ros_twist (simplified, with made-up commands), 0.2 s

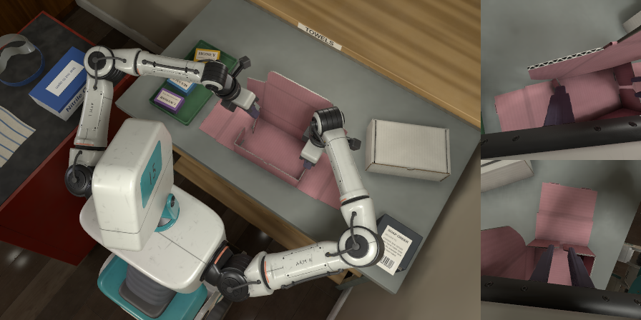R 457 -237 75, 1 0 -100, -100 0 -1, 32. L 499 -13 75, 28 -33 -90, -10 -94 31, 0. Base. Camera -35 -298 1204, 31 20 -93, 53 -85 0

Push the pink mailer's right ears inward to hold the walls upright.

right_twist: {linear: {x: 0.012, y: 0.005, z: -0.047}, angular: {x: -0.02, y: 0.10, z: -0.03}}
right_gripper: {position: 0.033}
left_twist: {linear: {x: 0.000, y: 0.000, z: 0.000}, angular: {x: 0.00, y: 0.00, z: 0.00}}
left_gripper: {position: 0.000}
cmd_vel: {linear: {x: 0.000, y: -0.001}, angular: {z: 0.00}}
